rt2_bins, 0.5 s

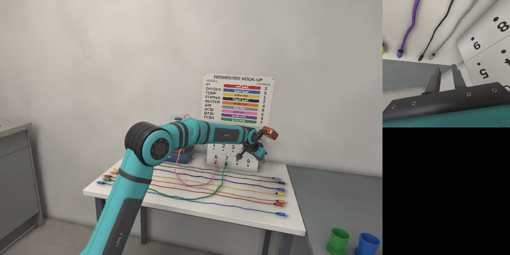R 906 -448 121, 58 -35 -74, 60 80 9, 27. Camera -336 -468 652, 91 30 -30, 33 -94 4

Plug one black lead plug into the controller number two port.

0 126 81 122 118 135 55 193
